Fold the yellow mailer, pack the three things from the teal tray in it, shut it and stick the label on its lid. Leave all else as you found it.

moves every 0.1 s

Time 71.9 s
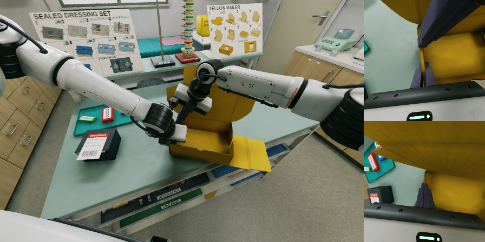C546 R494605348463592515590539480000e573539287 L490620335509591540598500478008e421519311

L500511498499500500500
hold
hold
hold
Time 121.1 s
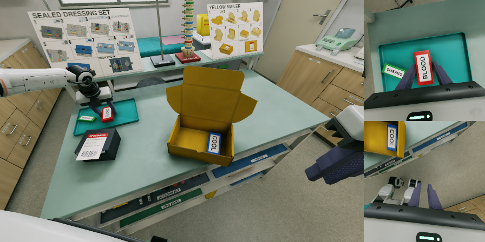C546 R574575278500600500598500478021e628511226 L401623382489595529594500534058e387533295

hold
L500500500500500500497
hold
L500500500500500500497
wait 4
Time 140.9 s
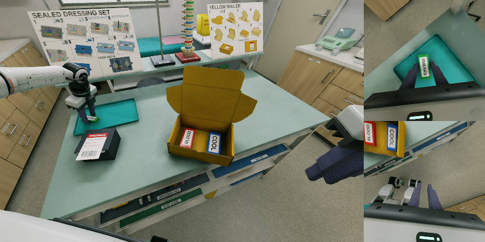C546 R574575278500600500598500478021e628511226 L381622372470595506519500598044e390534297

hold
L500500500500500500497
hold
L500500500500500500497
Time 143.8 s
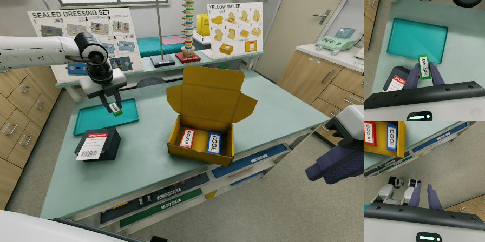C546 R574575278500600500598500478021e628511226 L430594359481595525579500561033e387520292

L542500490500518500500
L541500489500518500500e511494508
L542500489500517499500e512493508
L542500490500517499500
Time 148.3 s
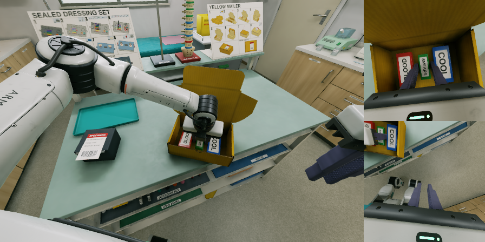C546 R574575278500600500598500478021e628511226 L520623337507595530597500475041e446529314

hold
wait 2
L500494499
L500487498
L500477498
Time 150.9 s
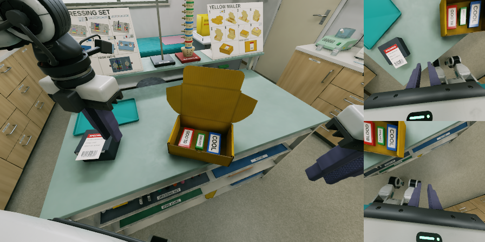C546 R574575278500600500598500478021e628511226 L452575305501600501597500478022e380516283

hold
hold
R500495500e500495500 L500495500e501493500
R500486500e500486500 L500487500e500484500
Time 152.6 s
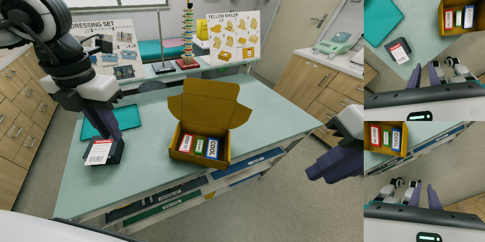C546 R574575277500600500598500478021e628511225 L452575305500600500597500478022e380515282

B483500500
hold
hold
hold
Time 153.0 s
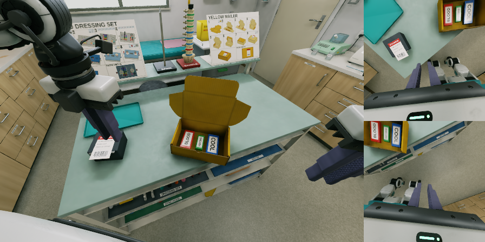C546 R574575278500600500598500478021e628511226 L452575305500600501597500478022e380516283

hold
hold
hold
hold
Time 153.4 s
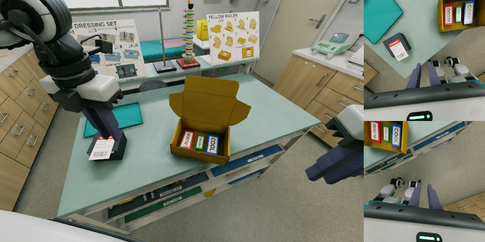C546 R574575278500600500598500478021e628511226 L452575306500600501597500478022e380516283

R496505508500500500478 L506505506500500500478
R492512519 L514512514
R486521534500501500500 L524521526
R481527544 L532527534500501500500
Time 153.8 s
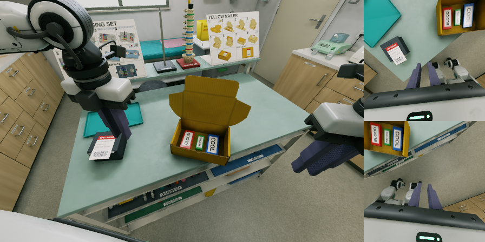C546 R570580286500600500597500478013e625510235 L458580312500600500597500478012e386515290

R479530549e476497548 L536530538e537500532
R478531550501501501500e473501547 L538531539501501499500e540503530
R478531551 L538531539501501499500e541507528
R479531551501501500500 L537531539
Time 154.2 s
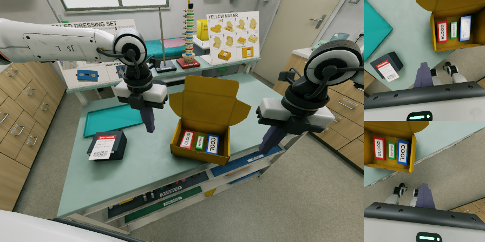C546 R561593307500600499597500477000e613510256 L474593328500600500597500476000e404516303

R479531550 L536530538501501499500
R479530547 L535530537
R483530540502501501500 L530530531
R488529533 L524529524
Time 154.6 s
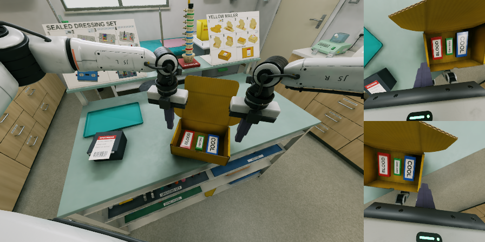C546 R552607327500600499597500475000e599519273 L489607343500600500597500475000e423524312

R492526523 L517526516
R495523514501500500500 L510522510
R498518507 L505518505
R500514503 L502514502
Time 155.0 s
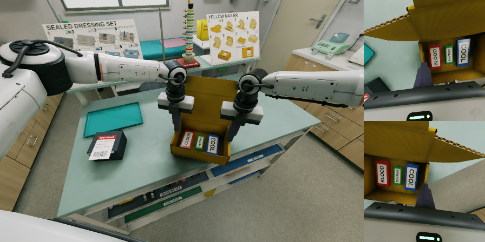C546 R550617334500600499597500475000e594526278 L494617348500600500597500475000e430531314

R500512501 L500512501
R501516500 L499516501
R501517500 L499517501
R501518500 L499518501
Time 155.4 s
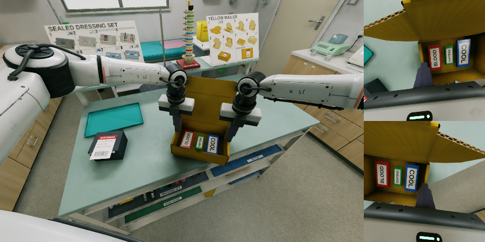C545 R550619336500600501597501475000e594528280 L495618350501600502597500475000e431532315

hold
hold
R502518500
hold
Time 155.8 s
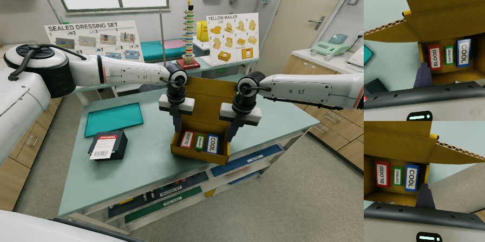C545 R550618336500600501597500475000e594528280 L495618350501600502597500475000e431532316

hold
hold
hold
R501512500 L499511501
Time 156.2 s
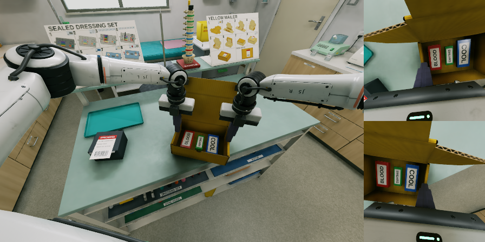C545 R550618336500600501597500475000e594528280 L495618350500600501597500475000e431532315

R502504500499500500532e501497499 L499503501499500500532
R502490500499501500500e502490497 L498489502499499500500
R503475501500504500500e503484496 L496474503499496499500e495483497
R506466501500511501500e505482494 L492466504497489498500
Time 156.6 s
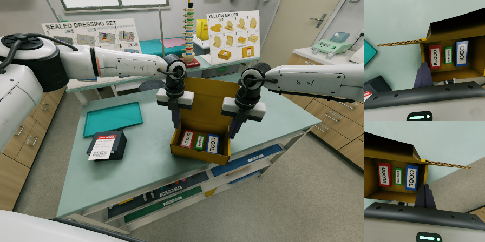C546 R550611335500600500595500470012e594523277 L493610349501600499598499480006e429528313

R511466500498518501500 L487468506495482498500
R514470502498522501500 L485473509493478497500
R514472503498523502500 L484474510493477496500
R514471502498524502500 L483474509493476497500
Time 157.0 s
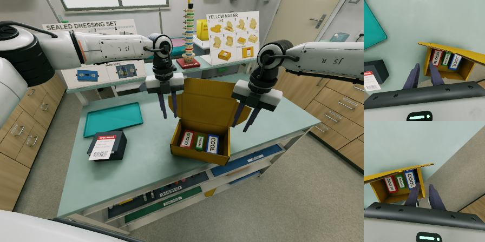C546 R556598335497600498580501440032e597517274 L486598353508599491599494514032e424524312

R514470502497524502500 L483473509493476497500
R514471502497524501500 L483474509492476497500
R515472502498524501500 L483475509492476497500
R515472501498524501500e502486492 L484474509493477497500
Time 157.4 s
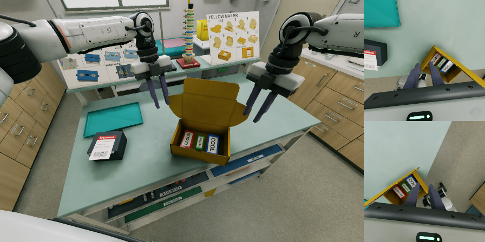C546 R563585336493600496553500415032e599512271 L479587357517597484587493549032e420522310

R514471502498524502500 L484474509493477497500
R513472503498524502500 L484475510493476497500
R513475505497524501500 L486477511493476497500
R508485512497524501500 L496486515493476497500
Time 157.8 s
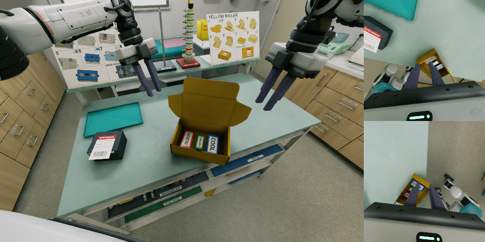C546 R569572338489599496518498402032e598507269 L473575362529594482563496578032e417519309

R501496521498524501500 L507498520493476497500
R496507529498524501500 L516508524493477497500
R494512532498523501500 L520511525493478497500
R494511526499518501500 L518510520495482497500
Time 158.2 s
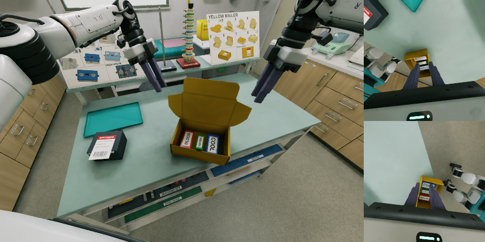C546 R567575350486599496483494402032e588512277 L480578371539590483533504594032e427523312

R497507517500512501500 L512507514497488498500
R499503508 L505503507
L502501502
R500500501
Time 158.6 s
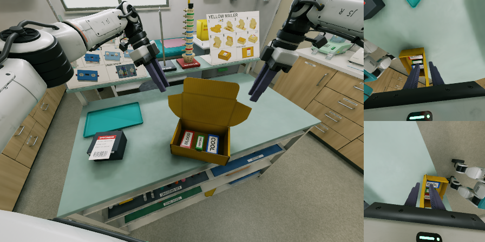C546 R566576353485599498476494403032e583515280 L482580374541590484526505596032e432525313

hold
L499500500500499500500
hold
L500500500
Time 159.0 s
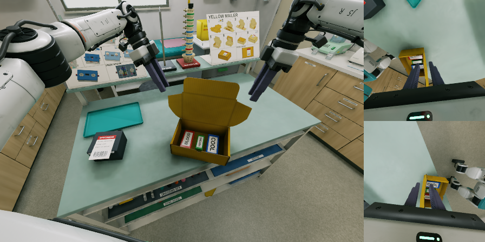C546 R566576353485599498476494403032e583515280 L482579374541590484525505597032e431525313

hold
hold
hold
L501501500
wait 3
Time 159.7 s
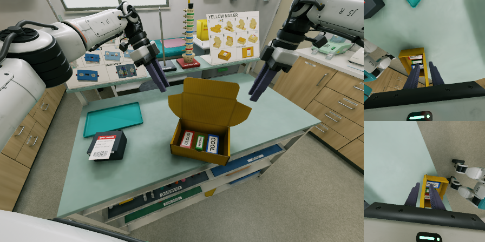C546 R566576353485599498476494403032e583515280 L482580374541590484525505597032e432525313

R499505499 L502504499501500500500
R499510498501501499500 L504509497
R498517497502501499500 L506515495502500500500
R496522497 L509520494502500499500e484502497
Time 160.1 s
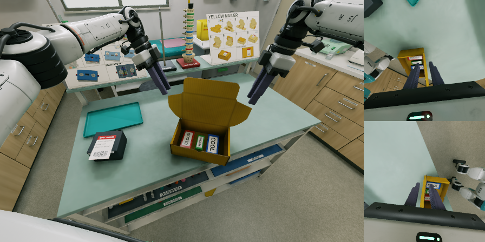C546 R566580353486599500475496403032e587515279 L484583373541590486525504597032e428526313

R495526497501500500500 L510523494
R496526499e505505499 L510523495501500500500
R498520500 L508518497
R498512500 L505511499
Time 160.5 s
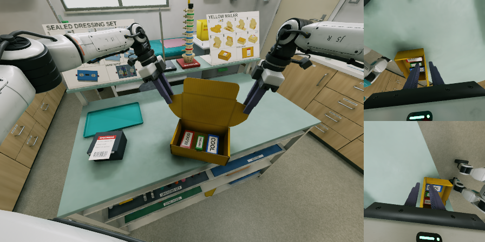C546 R564591352486599500475497403032e589518278 L488593371542590487525502597032e425529313

R499506500 L503506499
hold
R500500500
R500500500500500500468 L499499500500500500468
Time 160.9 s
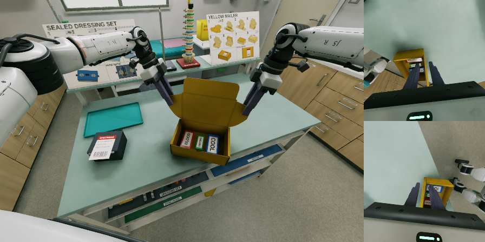C546 R564593352486599500475497403032e589518279 L489595371542590488525502597032e425529313

hold
L500500500
hold
hold
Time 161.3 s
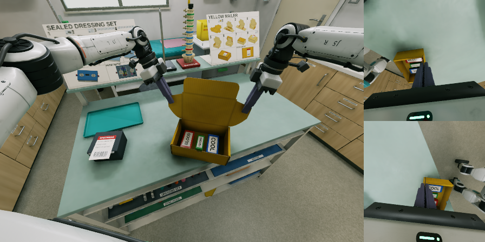C546 R564593352486599500475497403002e589519279 L489594371542590488525502597002e425529313

hold
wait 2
R500499500
Re500502499 L500499500e500504500
Re499505499 Le500507500
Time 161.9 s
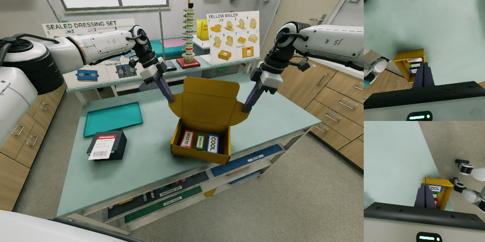C546 R564591352486599501475497403002e589518278 L489593370542590487525502597002e425529313

Re498508499 Le501508499
Re498509499 Le501508499
Re497509499 L500500501e501508499
Re498508499 Le502507499
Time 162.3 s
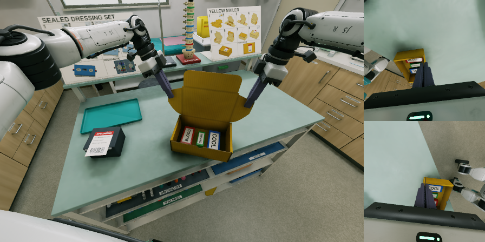C546 R564585352486599501475497403002e589515278 L489586371542590487525502597002e426526313

R499500500e498506499 L500500500e501506499
Re498503499
hold
R500500500
hold
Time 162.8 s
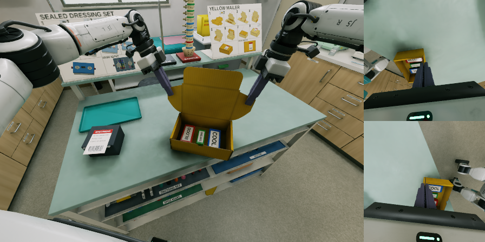C546 R564582352486599501475497403002e588514278 L489584371542590487525502597002e426525312

hold
R499500498501503500500 L499501498501496499500
R497500496502507500500 L498502494502491499500
R495500493502514500500 L498502491501483499500
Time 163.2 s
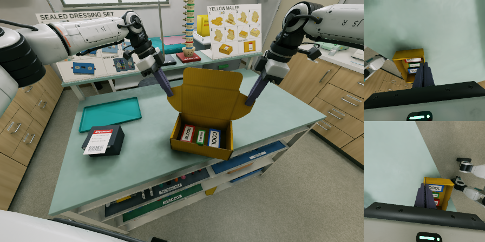C546 R563583351487599504468500405002e590513276 L488584369543590494515500599002e420524311

R494500491501522500500 L498503488500476499500
R493500491500527500500 L500503487500473499500
R493500491500529501500 L501503487499472500500e477483485
R492501492500530501500 L503503487499471500500
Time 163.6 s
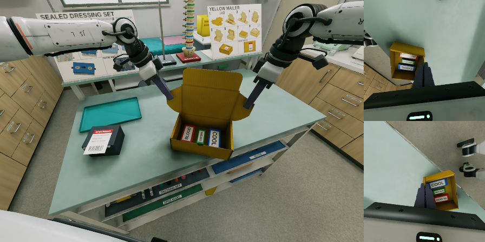C546 R561582347490599510433501426002e595507271 L488584364543589513473498596002e406518305

R491501492500530501500 L504503488499471500500
R490500493500530501500 L505503488499471499500
R489500494500529501500e497492497 L506503488499471499500
R489501494501529501500 L507503488500471499500
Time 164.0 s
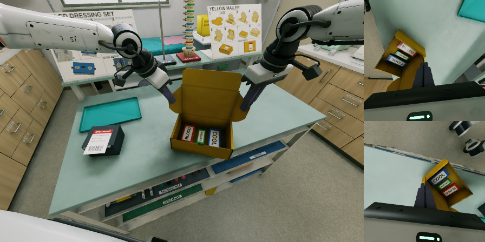C546 R557583344496599516407502463002e594501268 L491584359534589532434498575002e404509300

R489502493503529501500e498491496 L508504488502472498500e513484500
R488503493505529501500e499492496 L509505488504472497500e516489502
R488503492507528501500e499493496 L509507487505473496500e521491505
R489505490510526502500e501493494 L508510486508475494500e519502509
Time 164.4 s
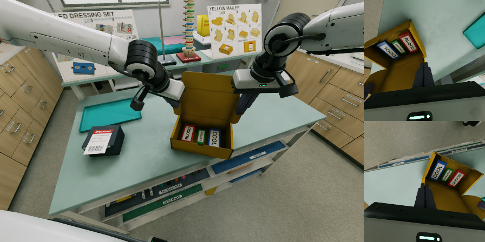C546 R552584340504596527400503505002e593497266 L494586353521583552409498541002e411502300

R490508489514523501500e503495494 L506513486512477493500e520510513
R491512487519517499500e505498495 L503517485516483492500
R493516484522511498500e505505500 L500520486519490492500
R496519484523506496500e502511508 L498523487522495493500
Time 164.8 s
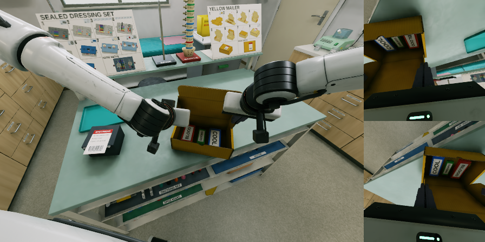C546 R548590334514583555404499526002e595496264 L495592346517560578402502521002e420508307

R497520486523502495500 L497523489522498495500
R497517490518500496500 L498520491517499496500e542524513
R497511494513500497500 L499516494511500497500e559495501
R499506497506500499500 L500510497505500499500e547484496
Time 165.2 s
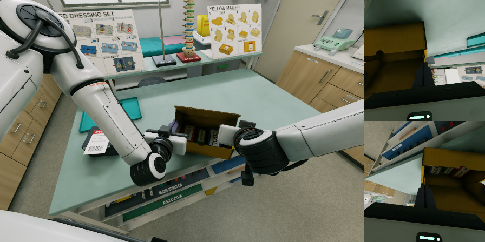C546 R547596329519564574404498526002e591503272 L494598343521536591402503521002e440517312

R499502499501499500500 L500505499e520491496
hold
hold
R499500501500500501522
